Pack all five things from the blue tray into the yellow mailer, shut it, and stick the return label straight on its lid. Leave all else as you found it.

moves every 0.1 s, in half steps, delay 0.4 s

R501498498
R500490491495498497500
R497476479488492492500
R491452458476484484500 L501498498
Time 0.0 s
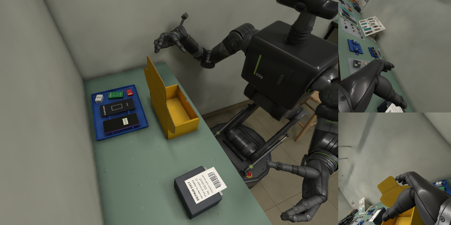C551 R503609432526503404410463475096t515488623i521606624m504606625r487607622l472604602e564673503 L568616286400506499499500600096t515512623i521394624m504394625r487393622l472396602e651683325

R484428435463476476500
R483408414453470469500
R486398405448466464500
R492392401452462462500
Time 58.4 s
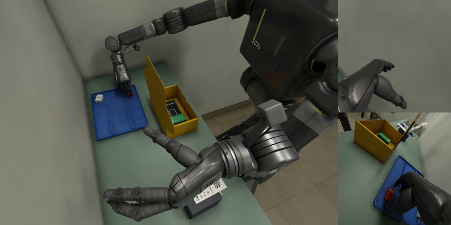C551 R448662422500600499534500406033t515514624i515580625m506544574r490540566l479539560e507593460 L487568282407506536536500593096t515512623i521394624m504394625r487393622l472396602e571635310

Rt499500500
hold
hold
Rt499504500i499496500
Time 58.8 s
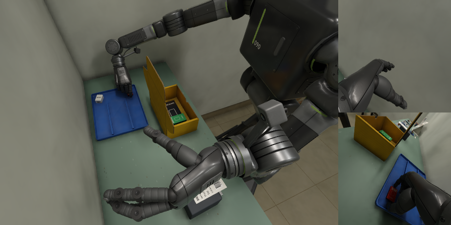C551 R448666422500600500534500406033t516514624i515580625m506544574r490540566l479539560e507594458 L487568282407506536536500593096t515512623i521394624m504394625r487393622l472396602e571635310

hold
Ri500496500
Rt499505500i500496500
Ri501496500
Rt500504500
Rt500504500i500496500
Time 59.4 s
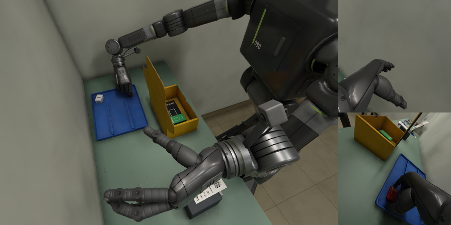C551 R448666422499600500534500406030t515515624i515577625m506544574r490540566l479539560e507594458 L487568282407506536537500593096t515512623i521394624m504394625r487393622l472396602e571635310

Rt500504500
R504502500t500505500
Rt500504500l500500499
Rt500509499i501493499m500500497r500500497l500500498
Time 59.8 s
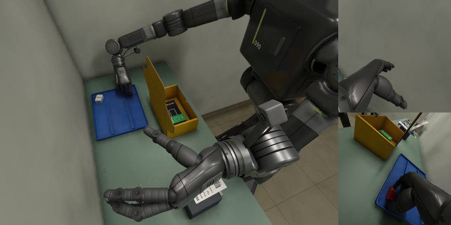C551 R448665422499600500534500406026t515518624i515574625m506544574r490540566l479539560e507594458 L487568282407506536537500593096t515512623i521394624m504394625r487393622l472396602e571635310

Rt501513498i502489498l501500497
Rm500500497r500500497
Rt501514497i501489498m500500497r500500497l501501497
Rm500500497r500500497
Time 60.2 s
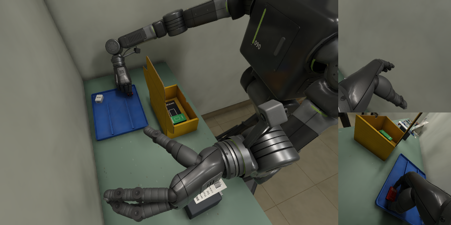C551 R448665422499600500534500406025t515518625i515573625m506544574r490540566l479539560e507594458 L487568282407506536537500593096t515512623i521394624m504394625r487393622l472396602e571635310

Rm500500497r500500497l500500498
Rt501513498m500500497r500500497l500500498
hold
R503496499m500500497r500501497l500501498
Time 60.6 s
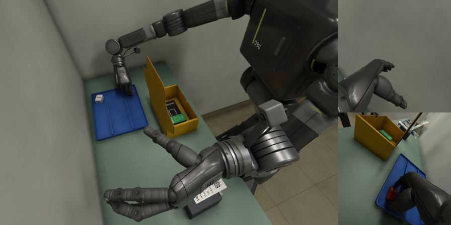C551 R448665422499600500534500406023t515520624i516572625m506544570r490540562l479540556e507594458 L487568282407506536536500593096t515512623i521394624m504394625r487393622l472396602e571635310

R503488499
R504468497i501488498m500500497l500501498
R503444495501500503500e502476537
R506420483503496508500t501512498m500501498r499501499l500501499e504466548
R508404469505494513500e503460550
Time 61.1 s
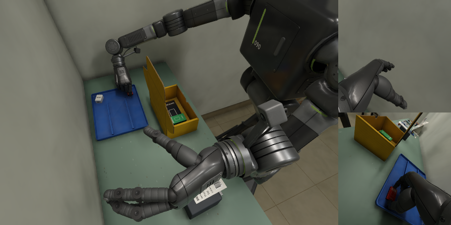C551 R448665422500600500534500406023t515521624i515572625m506544565r490541558l479540553e507594458 L486568282407506536536500593096t515512623i521394624m504394625r487393622l472396602e571635310

R514390451505490518500
R521384441504488520500r500502499
R528380436503486521500
R535378437500486518500
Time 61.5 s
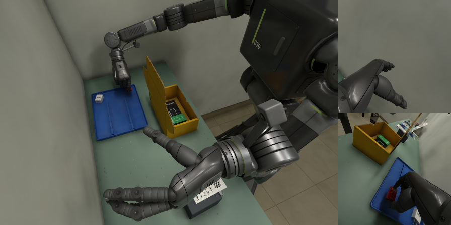C551 R448654420497600501535502406023t515521624i515572625m506544563r490541557l478541551e508590464 L487568282407506536537500593096t515512623i521394624m504394625r487393622l472396602e571635310

R542378440499486515500e494454513
R548380445498488510500e492452507
R555382449496488509500
R563384452495490506500
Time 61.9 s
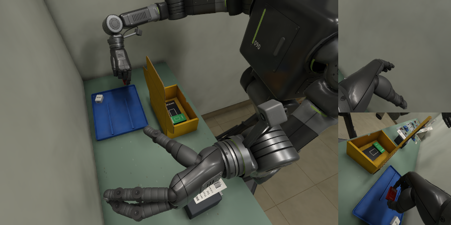C551 R452629407481598503543511410023t515521624i515572625m506545563r490543556l478542551e508581472 L487568282407506536537500593096t515512623i521394624m504394625r487393622l472396602e571635310

R571390454496490505500
R579396456496492503500
R590416456497494501500e495464497
R600436457498496499500
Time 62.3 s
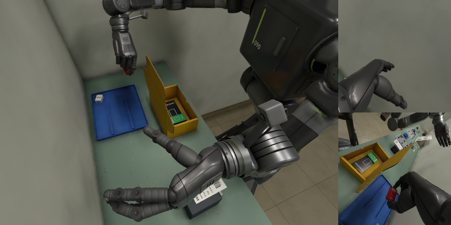C551 R460610398475597500548512413023t515521624i515572625m506545563r490543556l478542551e507574474 L487568282407506536536500593096t515512623i521394624m504394625r487393622l472396602e571635310

R610476459502500496500
R610514464503504495500
R599560469503508493500
R583588475504512491500
